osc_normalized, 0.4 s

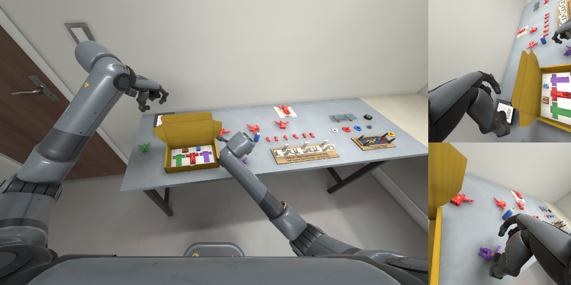R 536 -128 74, 3 6 -100, 79 -61 -1, 23, tips 17 19 108, 26 74 109, 6 43 74, -13 40 67. L 593 234 311, 9 15 -99, -82 57 1, 24, tips 17 -18 108, 26 -73 109, 6 -43 75, -13 -41 67. Base. Head 0 50. Camera 127 1 645, 64 0 -77, 0 -100 0

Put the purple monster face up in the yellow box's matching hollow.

[-0.003, 0.008, -0.025, 0.006, 0.002, -0.004, 0.52, 0.000, 0.000, 0.000, 0.000, 0.000, 0.000, 0.000, 0.000, 0.000, 0.000, 0.000, 0.000, 0.097, 0.668, -0.090, -0.011, -0.034, -0.181, 0.50, 0.000, 0.000, 0.000, 0.000, 0.000, 0.000, 0.000, 0.000, 0.000, 0.000, 0.000, 0.000, 0.000, 0.000, 0.000, 0.000, 0.000]
